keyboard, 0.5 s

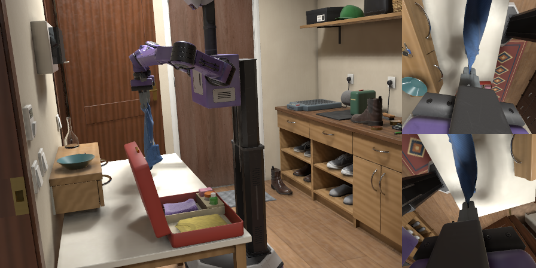R -287 243 2133, 3 100 -1, -100 3 -7, 3. L -277 242 1941, 2 100 0, 100 -2 6, 4. Base. Camera 619, -1 20 98, 100 7 0

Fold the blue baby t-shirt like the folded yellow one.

R> d44 f9 s41 e17 l3 x1 L> a14 f9 s35 e17 l2 x1
